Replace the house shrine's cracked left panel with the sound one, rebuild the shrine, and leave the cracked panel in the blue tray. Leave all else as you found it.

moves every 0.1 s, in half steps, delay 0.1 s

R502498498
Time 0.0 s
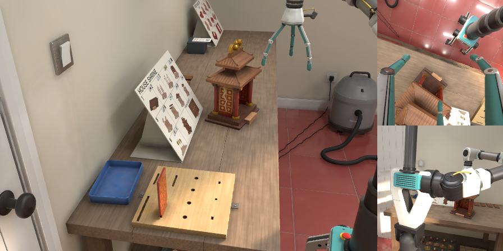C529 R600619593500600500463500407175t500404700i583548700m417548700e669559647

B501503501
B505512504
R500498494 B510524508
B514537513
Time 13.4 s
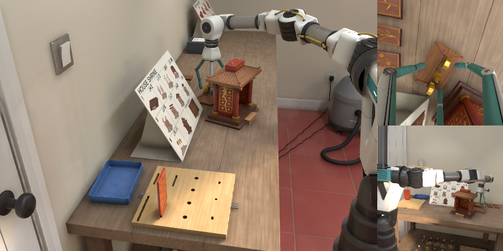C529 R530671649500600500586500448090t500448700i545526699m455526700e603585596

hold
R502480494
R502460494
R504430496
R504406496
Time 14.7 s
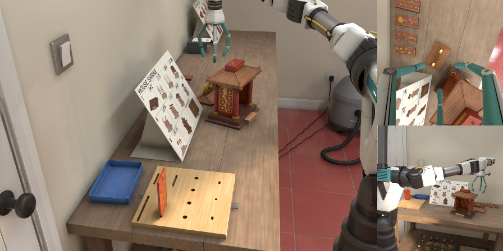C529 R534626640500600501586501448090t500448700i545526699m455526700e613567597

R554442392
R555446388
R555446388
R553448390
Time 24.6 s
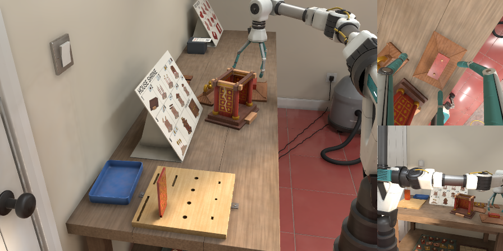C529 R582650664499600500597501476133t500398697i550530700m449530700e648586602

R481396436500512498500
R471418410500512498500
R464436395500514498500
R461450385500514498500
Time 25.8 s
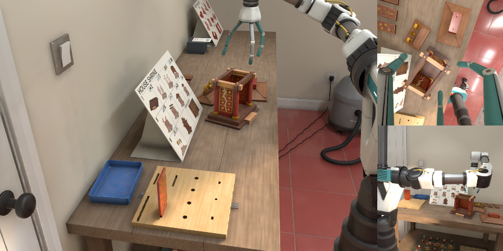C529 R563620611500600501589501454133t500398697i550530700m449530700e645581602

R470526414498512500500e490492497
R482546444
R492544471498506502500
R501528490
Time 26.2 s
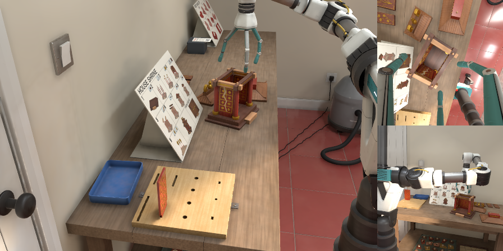C529 R558626600500600501586500449133t500398697i550530700m449530700e643580602

hold
R502502498
hold
hold
hold
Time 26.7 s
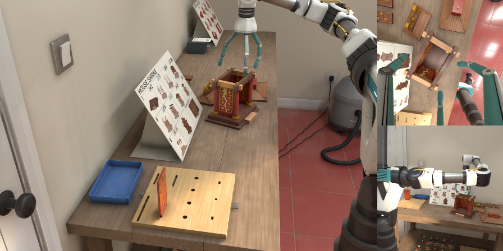C529 R558628600500600500585500448133t500398697i550530700m449530700e644581602

hold
hold
R500496500
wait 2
R502498496
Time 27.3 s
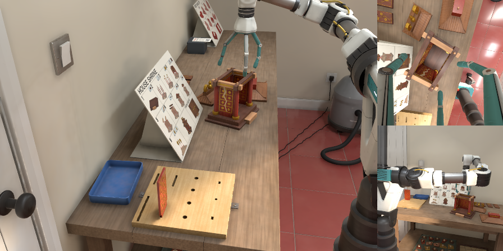C529 R558628600500600500585500448133t500398697i550530700m449530700e644581602

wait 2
R502510496
R502524496
R502540496
R502546498
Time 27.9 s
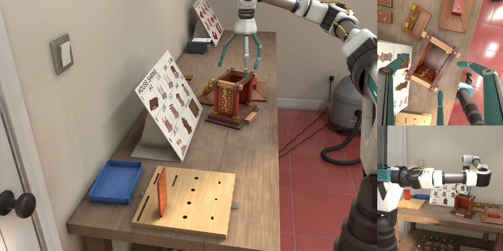C529 R558631600500600500586500448133t500398697i550530700m449530700e645582602

R502544498
R502534496
R502518496
hold
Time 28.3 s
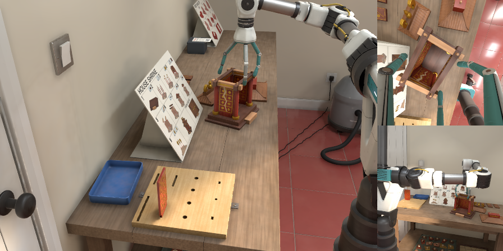C529 R559638600500600500586500448133t500398697i550530700m449530700e646584602

hold
hold
Rt500509502i486492500m514491500
hold
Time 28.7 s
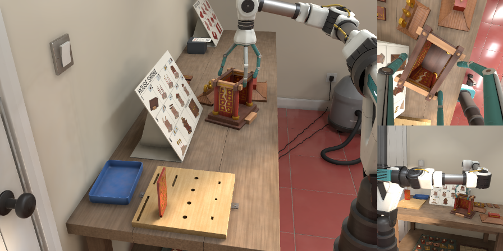C529 R559639600500600500586500448126t500400698i547528700m453528700e646584602

Rt500508501
Rt500505501
Rt500507502i497497499m503498499
Rt500508502i497495498m504497498
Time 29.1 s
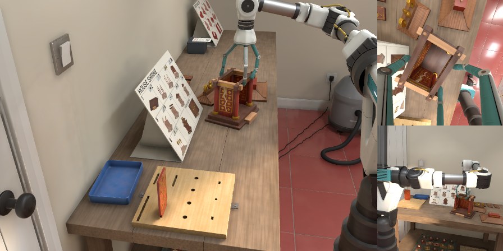C529 R559639600500600500585500448108t500407699i537523700m462523700e646584602

Rt500509503i497493498m505495498
Rt500510503i497492498m504494498
Rt500511504i497491499m503493499
Ri497491500m501493500
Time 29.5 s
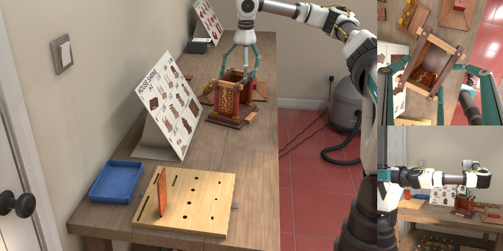C529 R559639600500600500585501448105t500407699i537521699m465522698e646584602

hold
hold
hold
R502486498
R502474498
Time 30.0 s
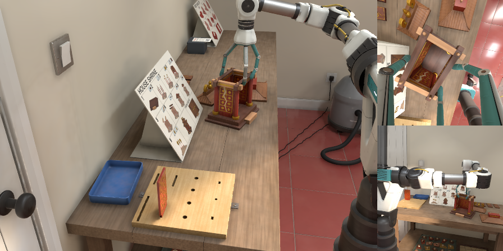C529 R559638600500600500585501448105t500407700i537521699m464521699e646584602

R500462496
R500458496
R500456496
R500456494
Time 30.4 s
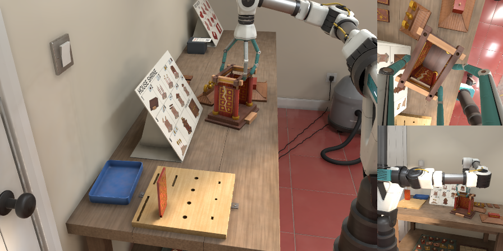C529 R559632600500600500585500448105t500407700i537521699m464521699e645583602

R498454476
R492454453
R482468416
R474482388e466470497
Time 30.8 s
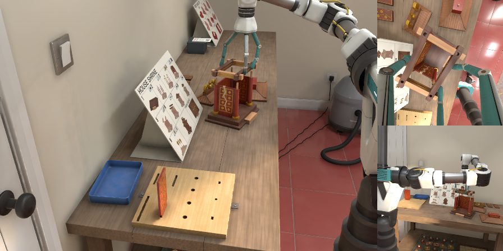C529 R557625594499600500585501448105t500407700i537521699m464521699e642580602

R472496369
R472498364500502500500
R472500364
R472504365
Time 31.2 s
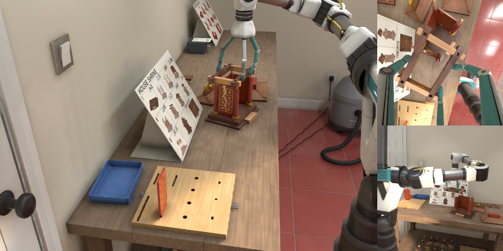C529 R552625571500600501585501448105t500407700i537521699m464521699e632573601

R472514367e433466487
R474530372e429468483
R477556386
R481582404
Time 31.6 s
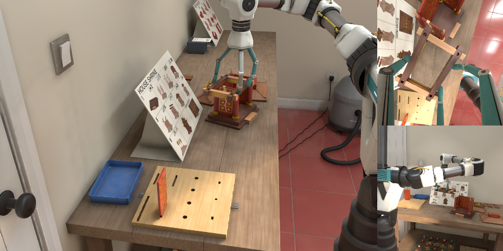C529 R547630549500600501585500447105t500407700i537521699m464521699e619567598

R487606433
R493622457
R498630478e482538503
R501632490e490538505
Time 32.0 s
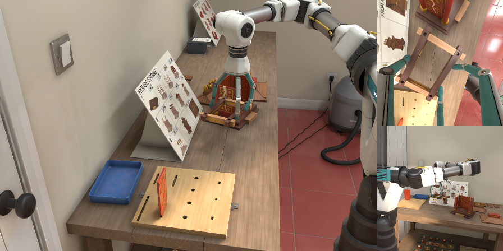C529 R545651540501600500585500447105t500407700i537521699m464521699e611571597

R502626496e486538503
R502616498e490538503
R502592500
R502566498
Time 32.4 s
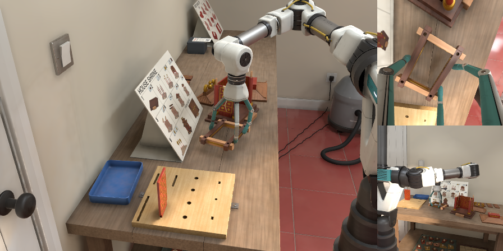C529 R545672540501600500585500447105t500407700i537521699m464521699e608577597

R502542498
R502528496
R500514498
hold
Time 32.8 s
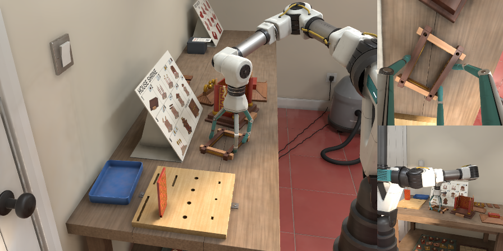C529 R545679540500600500585500447105t500407700i537521699m464521699e607579597

R502500498
hold
hold
Rt500485495i519511500m481511500
Rt500482493i520512500m480512500
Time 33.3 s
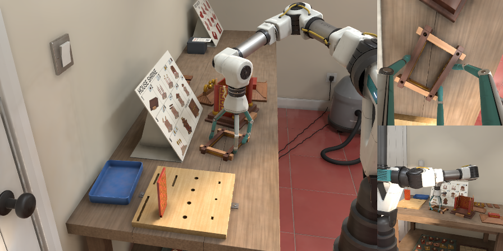C529 R545679540499600500585501447106t500406700i537521699m464522699e607579597

Rt500478490i520512499m480512499
Rt500494497i505504499m495503499
Rt500504502i496498500m504498500
Rt500508505i493496501m507496501
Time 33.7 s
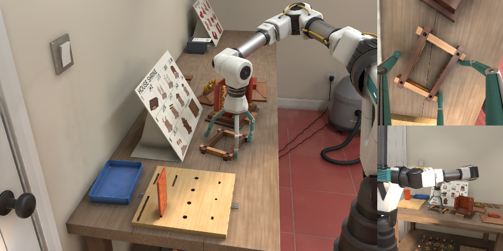C529 R545679540500600500585500447151t500387692i557533699m443533699e607579597

Rt500505503
Rm502498500
Ri499499500
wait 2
R500484498
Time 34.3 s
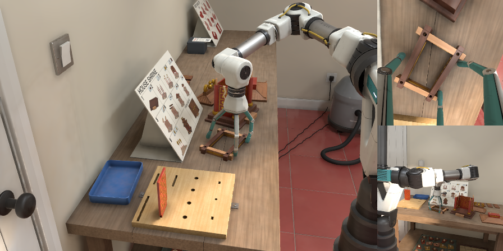C529 R545679540500600500585500447136t500393696i551529700m450529699e607579597

R500466498
R500436498504496502500
R504414496508492505500
R504392494511484511500e524460500
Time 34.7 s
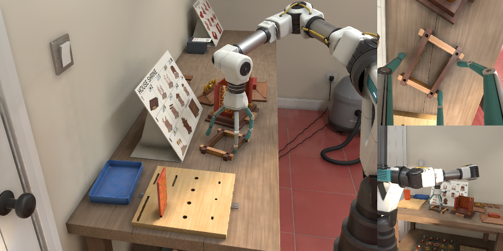C529 R545672540499600501586501448136t500393696i551529700m450529699e609577597

R504380494515480513500
R504374502517478515500
R505376512517478513500
R503386536517478513500
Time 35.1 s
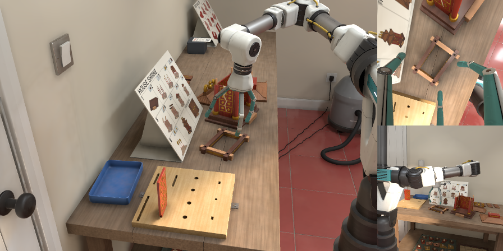C529 R544652540490599509590513459136t500393696i551529700m450529699e613569597

R504398558517478513500
R502420584517478515500
R502438600517478515500e595528517
R502452612517478515500
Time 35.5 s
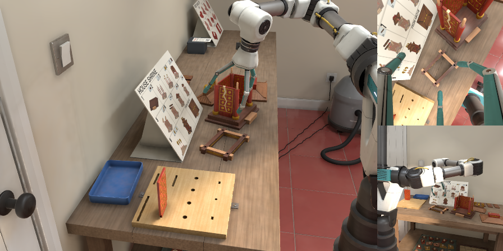C529 R544635552480597516593524474136t500393696i551529700m449529699e626570600

R501460614517478515500
R501464616517478515500
R499466614517480515500
R500472608517480515500
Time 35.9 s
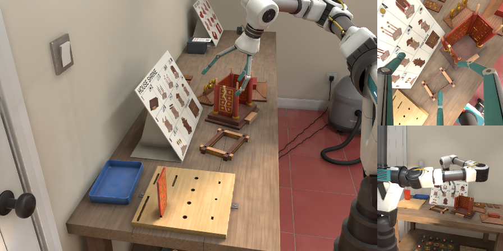C529 R543628573468592522593535489136t500393696i551529700m449529699e643580602

R501482594517482513500
R501502564513486511500
R501518534510490507500
R501518510
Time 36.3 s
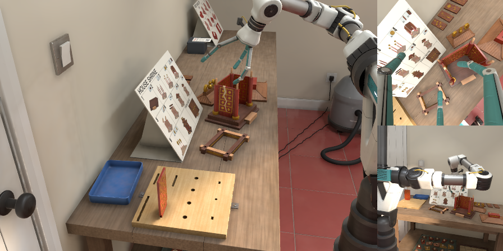C529 R542626589459588525591542502136t500393696i551529700m450529699e652587601

R502510500
hold
hold
hold
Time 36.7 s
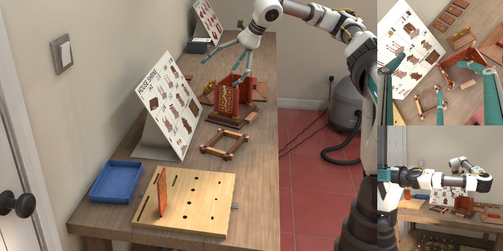C529 R542628590458587526590543504136t500393696i551529700m449529699e653588601

R502510498t500516504i496498500m505497500
R504528500500500502500t500521504i491495500m510494500
R504550502t500518502i490494499m511494500
R504564502t500513500i490494499m511494500
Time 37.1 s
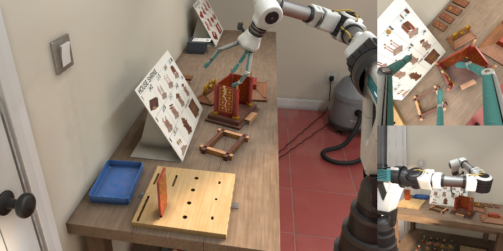C529 R543633590457587526590543504109t500414699i542525700m459524699e655589601

R504568500t500512500i490494500m510494500
R504562498t500513500i490494500m509495500
R502548496t500513500i496498500m504498500
R502536498t500512500i497498500m502499500
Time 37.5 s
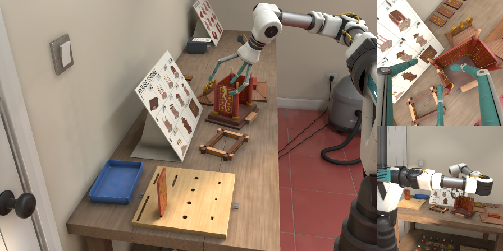C529 R543644591457587526590543504081t500431699i531518699m469518699e657592600

Rt500513500
R502508498t500512500
Rt500512500
Rt500512500
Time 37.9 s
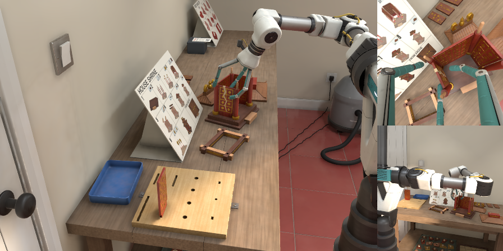C529 R543647591457587526590543504069t500448699i530517699m470518699e658592600

Rt500512500
Rt500506500i499500500m501499500
Rt500514501i491495503m512493501
Rt500513501i489494501
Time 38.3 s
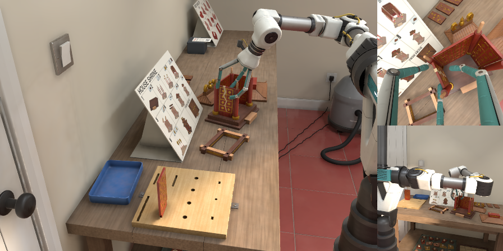C529 R543647591457587526590543504055t500462700i528516700m473516700e658592600

Rt500514500i487493500m512493500
Rt500514499i485491497
Ri486492497
Ri489493498
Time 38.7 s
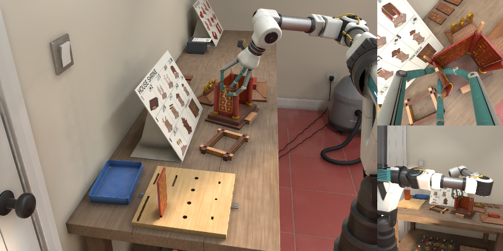C529 R543647591457587526590543504019t500481699i509505699m484509700e658592600

hold
Ri493496499
Ri491495497m502501499
Rt500502500i488494496
Ri487493495m504502499
Rt500503500i486492494m505503499
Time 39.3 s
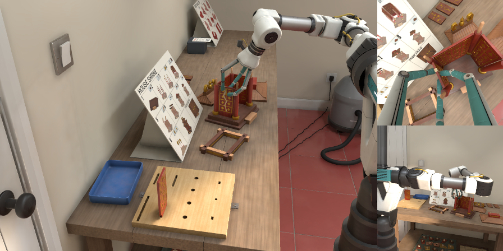C529 R543647591457587526590543504015t500482700i504503699m483508699e658592600

Rt500504500i485491493m506503499
hold
R500490496
R500480498
R498466496
R497458490
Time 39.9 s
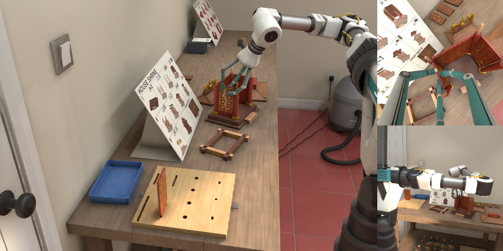C529 R543645591457587526590543504015t500482700i504503699m484509700e657592600

R490452477
R483452465
R476448448502500500500
R477444436504496498500
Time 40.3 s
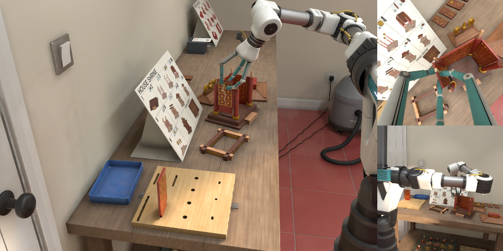C529 R540637586457587526590544504015t500482701i504503699m483509700e652587601

R474452414506494498500e434448503
R472472394508492497500e418432500
R470490373508490497500
R468500367508490497500
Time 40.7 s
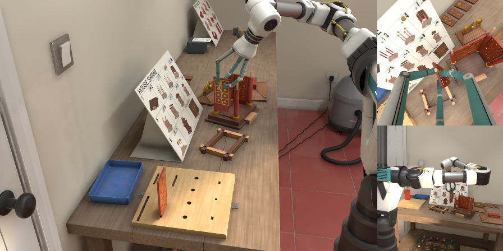C529 R535631569457586528590542510015t500482701i504503699m483509700e636576601

R468502365508488497500
R470502365508488499500e372428462
R468502365508490499500e367424450
R464502367508490499500e364430438
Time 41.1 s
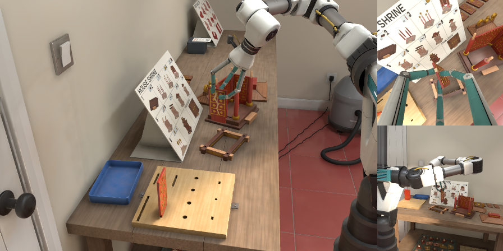C529 R529632546457585530590540518015t500482701i504503699m483509700e613561595

R458502368508490497500e363440427
R450502372506488496500e368454416
R437502379506488496500e375466408
R424502388506488498500e385478405
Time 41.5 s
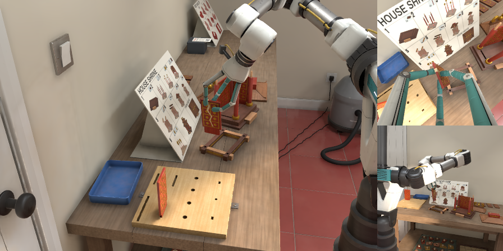C529 R520633524457585531590537525015t500482701i504503699m483509700e588551580

R411504399508490499500e395486406
R401504410508490499500
R389504425508490499500
R382502437508488499500
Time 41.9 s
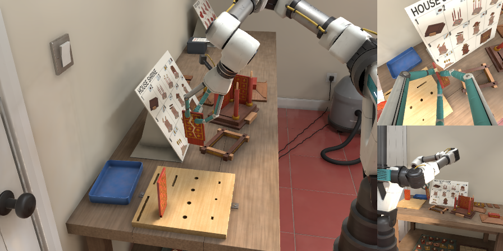C529 R503634508457584533589533532015t500482701i504503699m483509700e569549562

R375500450508488499500
R373500458508488499500
R370500464508488499500e449520430
R370502466508488499500
